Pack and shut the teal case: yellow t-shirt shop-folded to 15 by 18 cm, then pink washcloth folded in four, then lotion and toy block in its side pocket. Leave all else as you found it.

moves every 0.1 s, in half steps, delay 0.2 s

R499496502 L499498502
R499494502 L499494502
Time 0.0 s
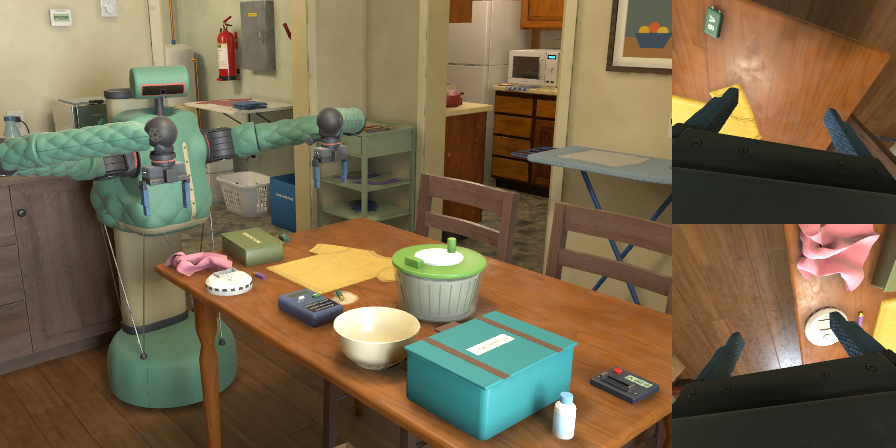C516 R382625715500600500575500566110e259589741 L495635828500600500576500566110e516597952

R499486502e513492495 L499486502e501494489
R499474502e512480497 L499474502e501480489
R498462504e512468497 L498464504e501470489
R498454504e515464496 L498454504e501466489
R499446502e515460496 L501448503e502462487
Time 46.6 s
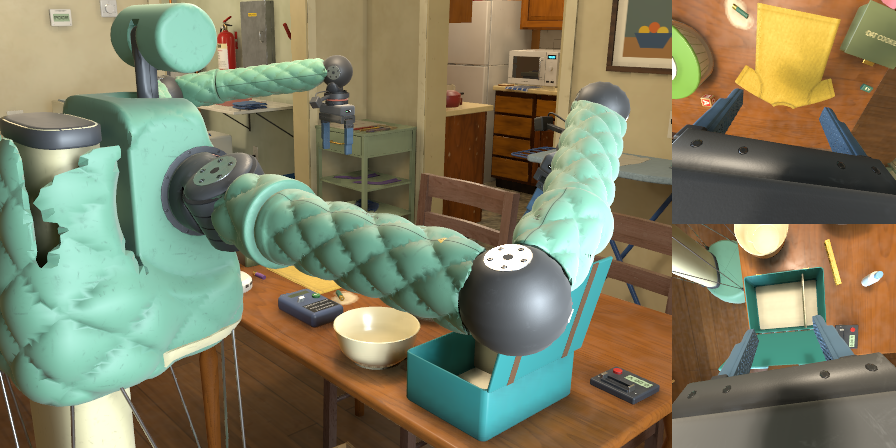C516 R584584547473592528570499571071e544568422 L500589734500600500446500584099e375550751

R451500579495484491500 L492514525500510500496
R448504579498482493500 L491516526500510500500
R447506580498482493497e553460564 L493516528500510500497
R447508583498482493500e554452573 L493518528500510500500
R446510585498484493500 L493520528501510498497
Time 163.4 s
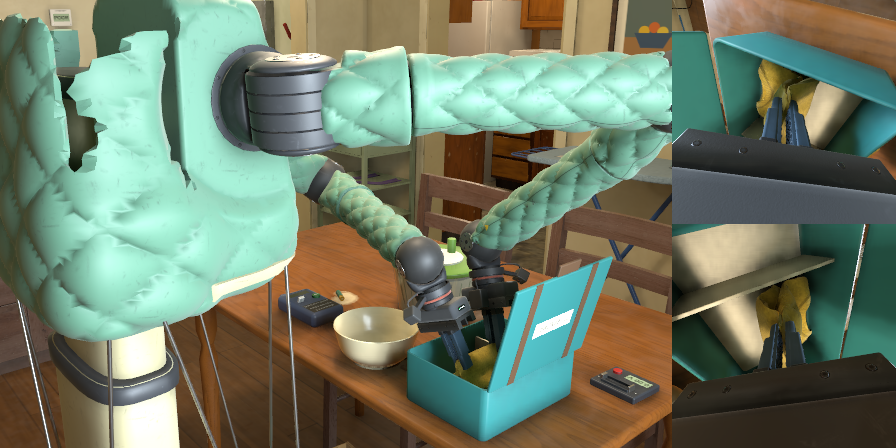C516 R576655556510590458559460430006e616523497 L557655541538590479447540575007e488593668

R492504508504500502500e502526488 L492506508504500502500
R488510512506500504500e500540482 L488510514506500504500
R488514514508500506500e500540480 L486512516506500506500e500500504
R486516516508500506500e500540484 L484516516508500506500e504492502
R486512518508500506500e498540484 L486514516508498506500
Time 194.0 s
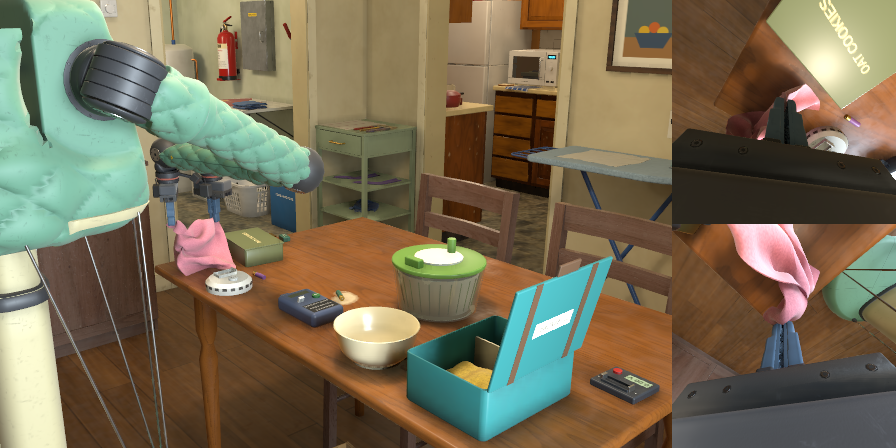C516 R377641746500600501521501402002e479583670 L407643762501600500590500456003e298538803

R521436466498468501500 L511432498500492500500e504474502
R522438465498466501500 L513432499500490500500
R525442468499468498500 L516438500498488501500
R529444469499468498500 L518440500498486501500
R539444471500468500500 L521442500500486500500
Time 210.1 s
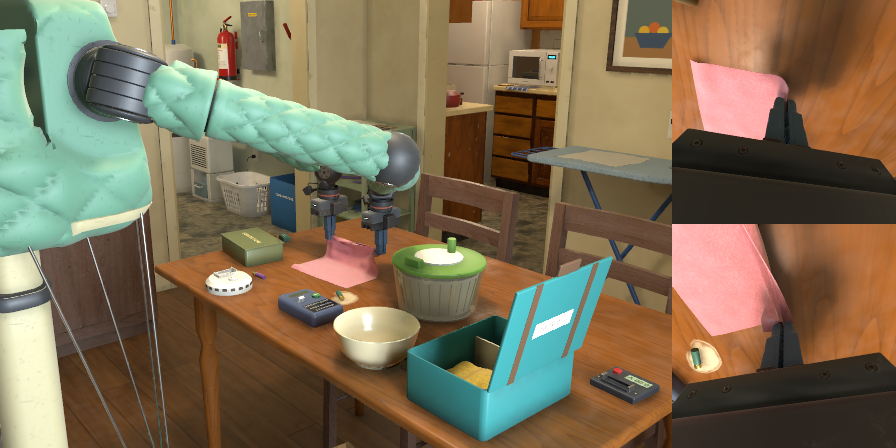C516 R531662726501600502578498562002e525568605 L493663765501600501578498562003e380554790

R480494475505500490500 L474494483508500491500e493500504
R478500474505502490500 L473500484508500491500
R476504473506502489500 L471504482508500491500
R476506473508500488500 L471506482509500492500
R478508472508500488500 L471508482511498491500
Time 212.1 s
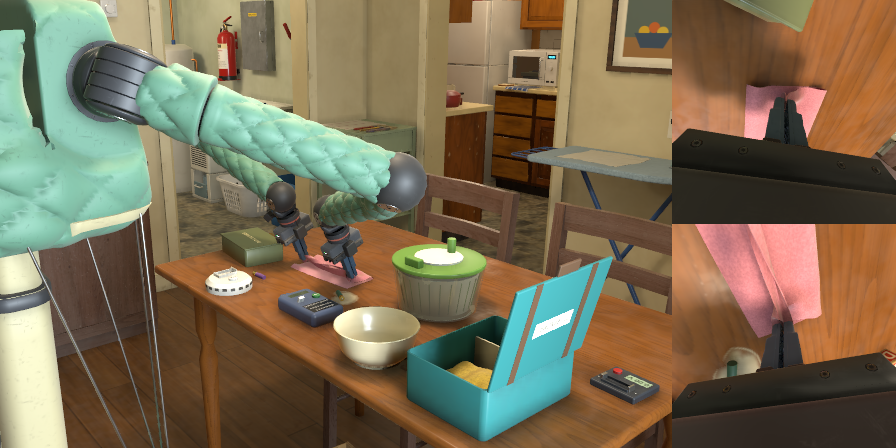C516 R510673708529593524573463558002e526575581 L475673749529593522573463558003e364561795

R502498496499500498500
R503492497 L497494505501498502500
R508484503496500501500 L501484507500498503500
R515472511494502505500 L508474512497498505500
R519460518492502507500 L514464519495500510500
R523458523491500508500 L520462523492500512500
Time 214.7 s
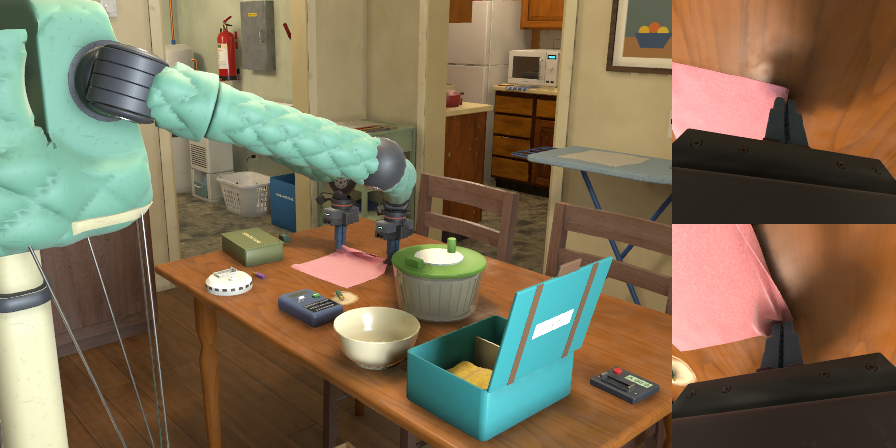C516 R540674735494600496578507562002e518573620 L502674772494600495578507562003e390561782

hold
hold
R495492494500500497500 L494492500502500499500
R492486491 L490488495
R487480485502500496500 L485482492503500497500
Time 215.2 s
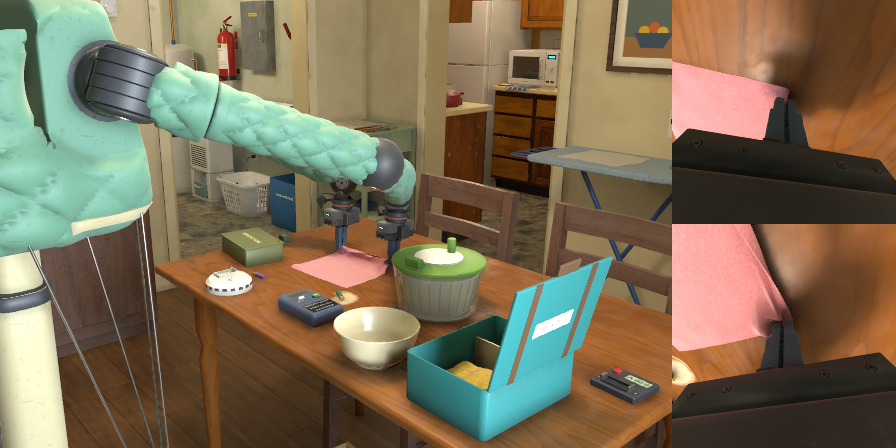C516 R540673735494600496578507562002e519573620 L502674772494600495578507562003e390561783

R483476483502502496500 L481480487505500496500
R480476480503500495500 L480480486505500496500
R480480480503500495500 L480484486503500497500
R482486479 L480488486503500497500
R480488480503500497500 L480490486503500497500e498498501
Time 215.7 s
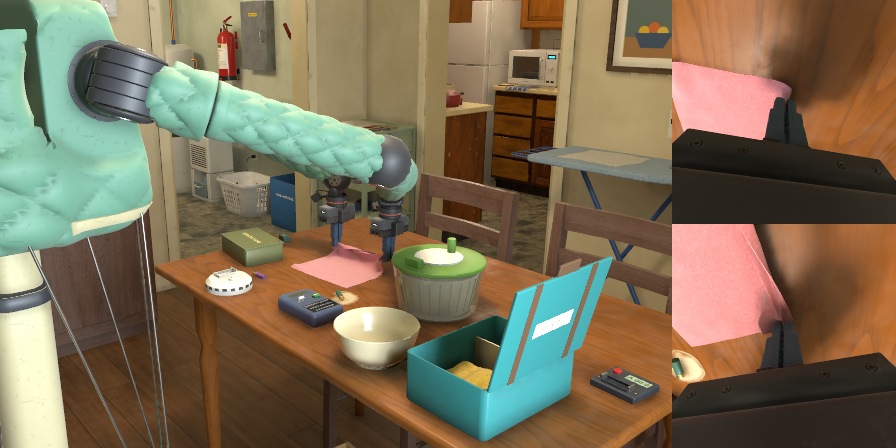C516 R536669731498600499578502562002e522570612 L498670769498600498578503562003e385558786

R479492479503500495500 L480494486505500496500
R479496476505500493500 L478494484506500495500
R477498477506500492500 L477498483508500493500
R477500477506500492500 L477498483506500492500
R477500477505502490500 L477500483506500492500
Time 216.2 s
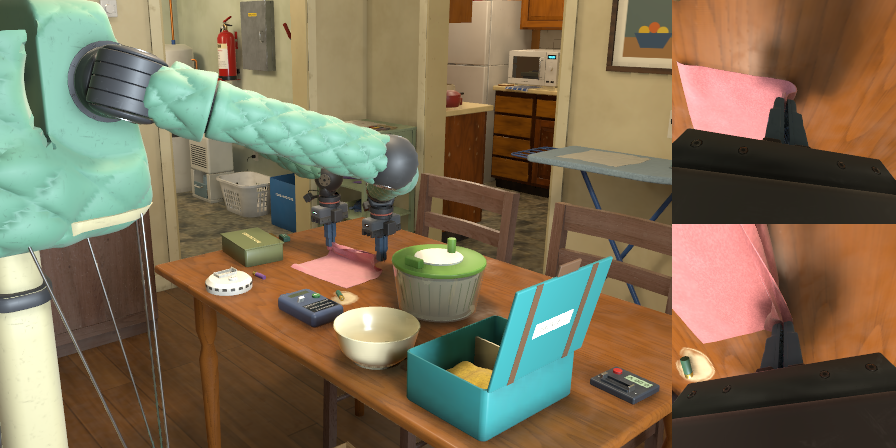C516 R531668727503600503578496562002e524569605 L494669765503600503578496562003e381556789

R477500477505502490500 L477502483506500492500
R477502477506500492500 L477502483508500493500
R479502479506500492500 L478502484508500493500e497504500
R479504479506500492500 L478504484508500493500e497504500
R480504477505500490500 L478504484506500492500e494510500
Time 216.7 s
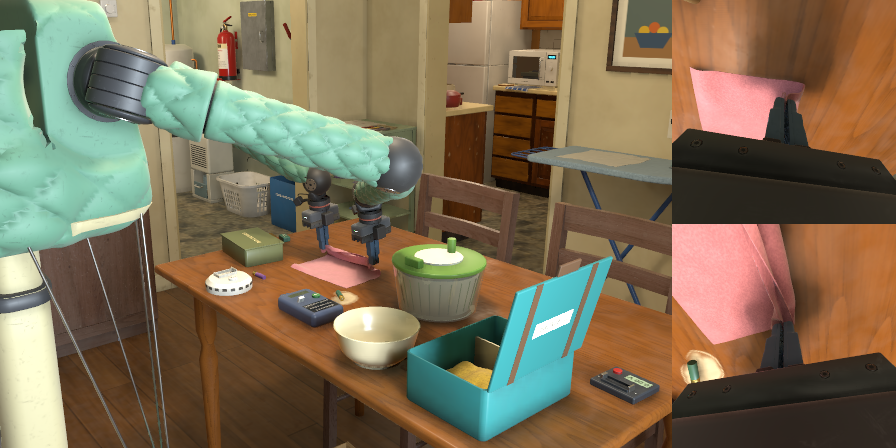C516 R525669721510599509578487562002e526570597 L489669761510599508578487562003e376555792

R479508479505500490500 L480508486506500492500e496512498
R480510480505500490500 L480508486506500492500
R480512480506500492500 L478510487508500493500
R482512479506502492500 L480510486509500492500
R482512479506502492500 L480510486508500491500
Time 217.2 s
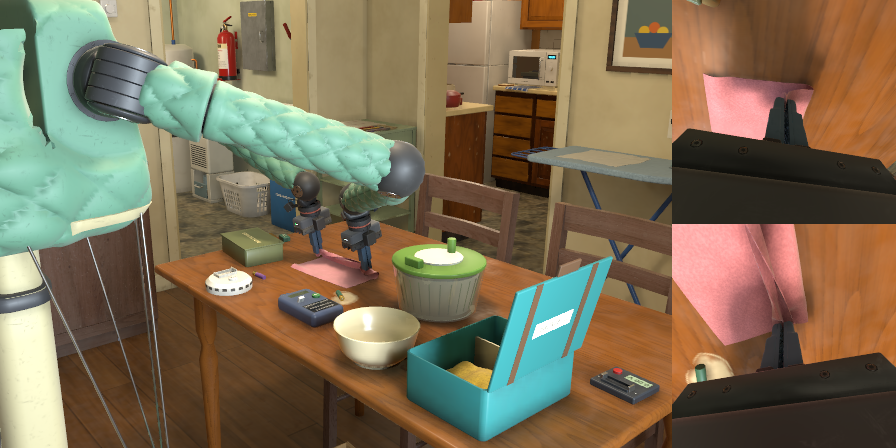C516 R520671717517597514576478561002e526571592 L484672757517598514577478561003e373556793

R480510480506500489500 L480508486508500491500
R481508482506500489500 L480506486508500491500
R484506482505500490500 L484506488506500492500
R488506486505500493500e497508500 L485506489505500493500
R491504489503500495500e498504504 L489504494505498496500
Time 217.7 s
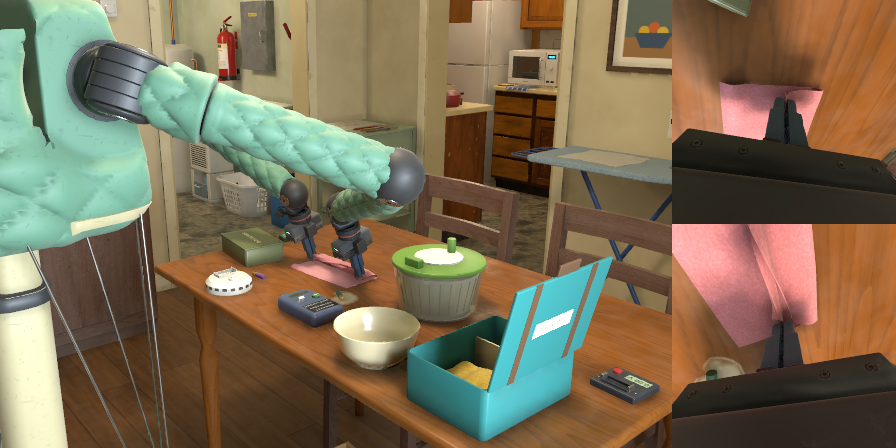C516 R515674713524595520574468559002e525574587 L480674753525595519575469559003e369559794

hold
hold
hold
R496498495502502496500 L493498498498500504500
R495498494503502495500 L490500495492500509500
R493500492506500492500 L488500495488500516500e522492494
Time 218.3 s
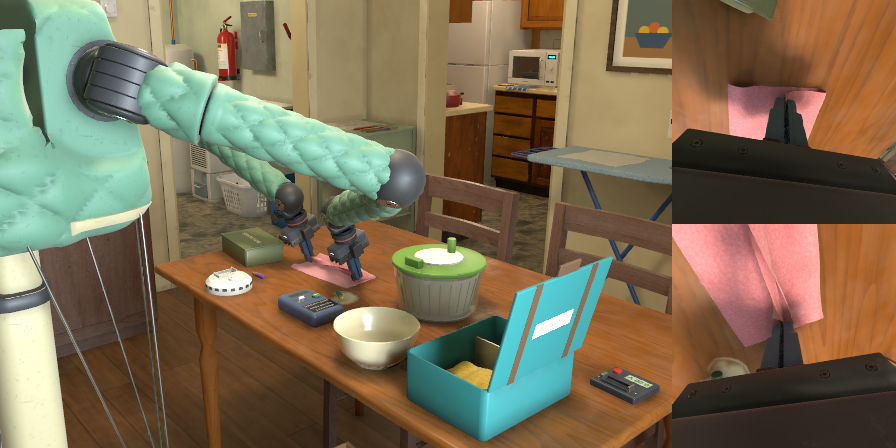C516 R514675712526594522573466559002e526574586 L479675753526594521574466559003e368560794

R491500492508500488500 L486502493485500519500e527492492
R491502492508500488500 L488502492486500520500e526498490
R492500494508500491500 L488502492486500517500
R492498494505500493500 L490500495491500514500
R495498494503502495500 L492498497492500509500
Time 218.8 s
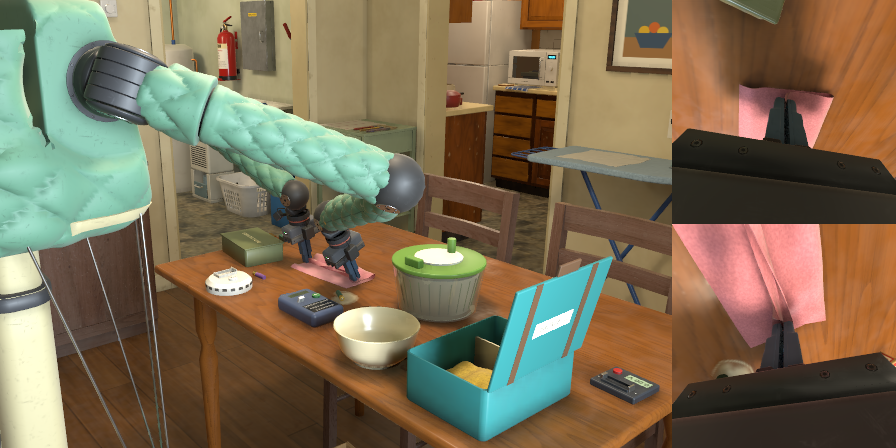C516 R512675711534590527570457556002e525577583 L477676751512599510577484562003e371558793

hold
hold
L497498500
hold
R500496500499500498514 L496498498501500502513
R504494502 L492498497
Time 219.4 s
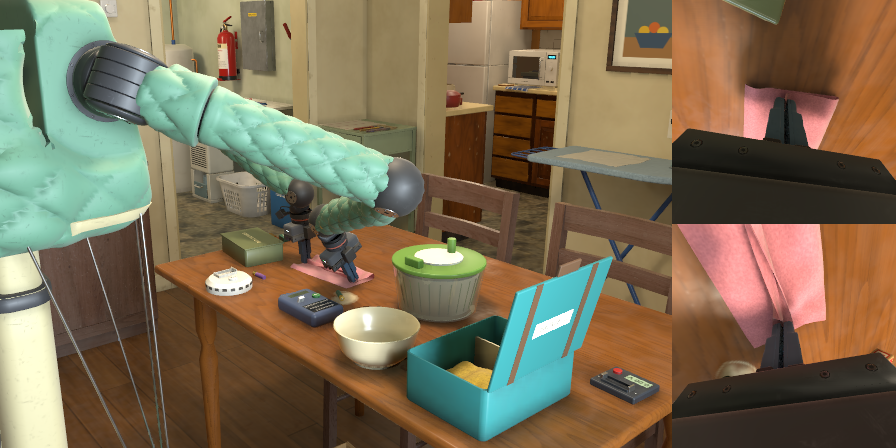C516 R511676710536589529569453555002e524577582 L476676750507600505578492562003e372558793

R507490505502500499532 L489496494500500500531
R509486508 L486494491
R512484511500500500516 L487494488500500500516
R512486511 L487494488
R509488508 L488496489
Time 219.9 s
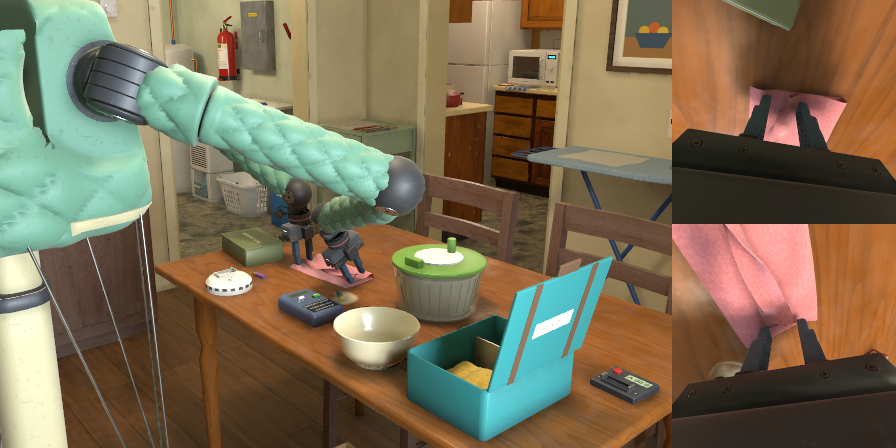C516 R514674712537588529569453555051e525576583 L473676749506600505578492562050e371558793

R505492503 L489494494
R501492502 L493492495
R493488495 L497482497
R485478489 L499470498
R477464483 L499452498e505476503
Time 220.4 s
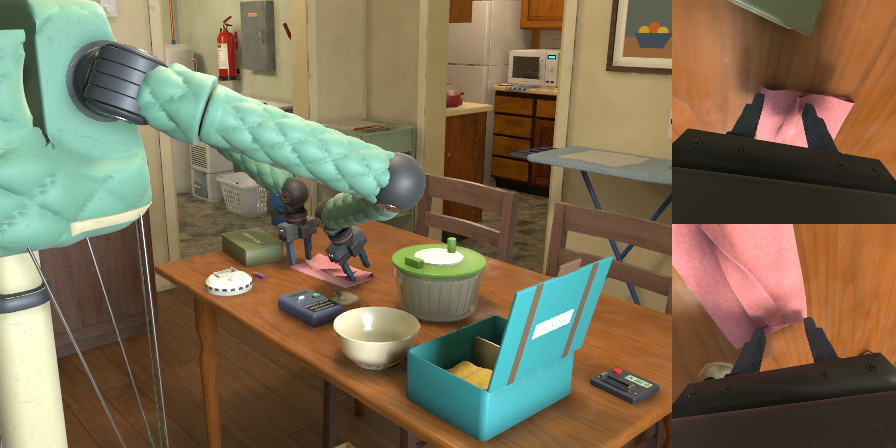C516 R515672713537588529569453555050e525575583 L472675747506600505578492562050e370557794

R473452478 L499440498
R477438483 L499434498
R485436489e510472499 L497438500
R493446495 L499452498
R496466498 L500468500
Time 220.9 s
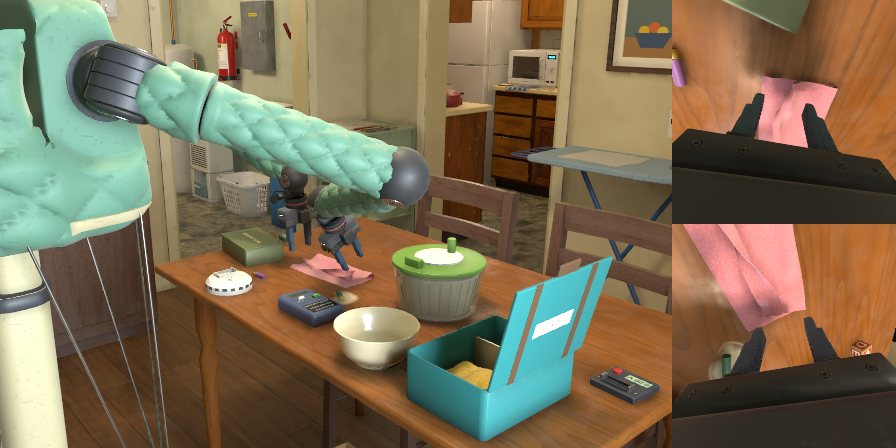C516 R510659709537588530569453555050e527570579 L472660747506600505578492562050e367549796

R497484500 L497484500
hold
L499498498
hold
hold
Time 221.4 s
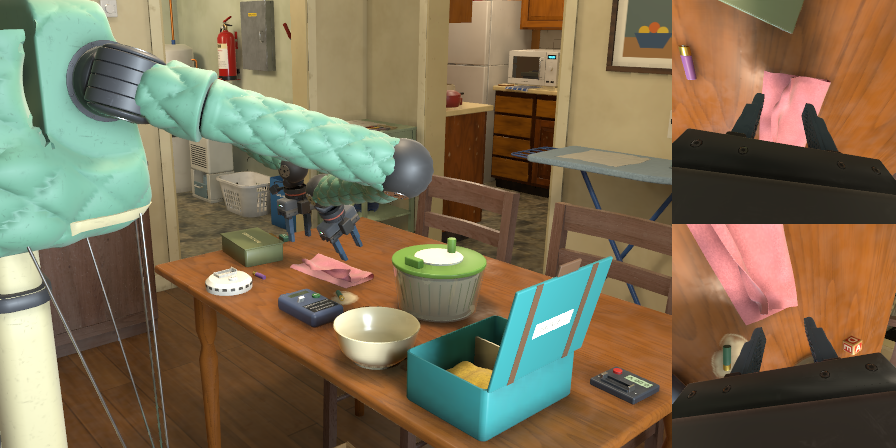C516 R510655709537588529569453555050e528567579 L472657747506600505578492562050e367547797

hold
hold
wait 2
L503508497498500501497
L510520494497500503493
L516534491497500505500
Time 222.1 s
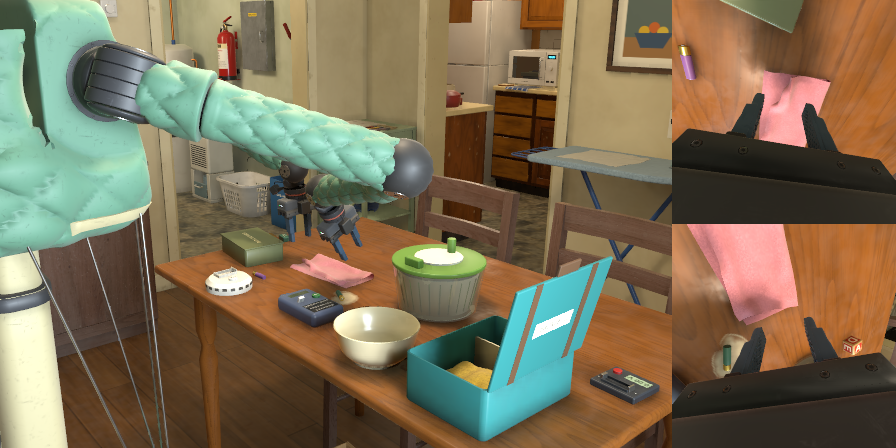C516 R510655709537588529569453555050e528567579 L472657747506600505578492562050e367547797

L522542492497500505493e546532476
L521542490497500505500e541530477
L515538490495500504493e538532477
R499496498 L508534491495500504500
L505530493
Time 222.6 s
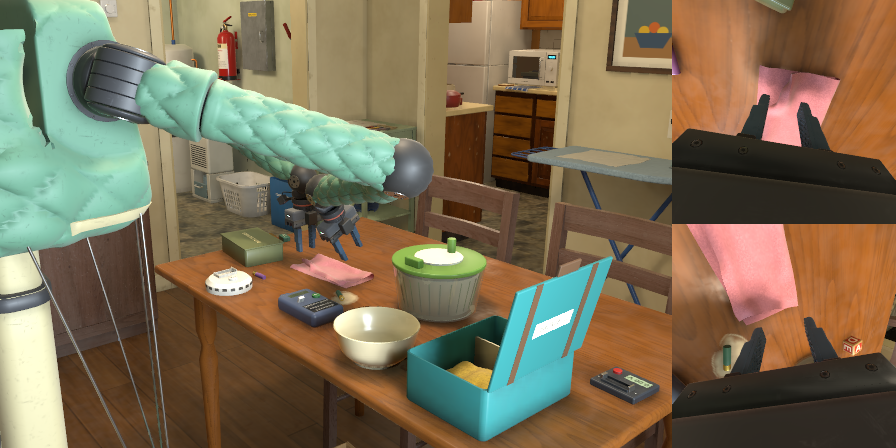C516 R510655709537588529569453555050e528567579 L477667745501600502578498562030e375554792

L502528493
L499524496
L499518498
L500514500
L499510498
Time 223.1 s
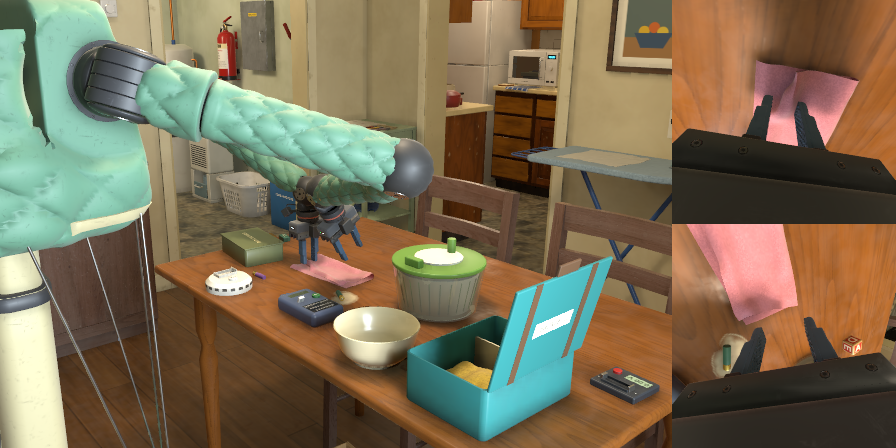C516 R510655709537588529569453555050e528567579 L478675744500600500578500562030e377558790

L497506500
L497502500
L497500500500500500497
hold
hold
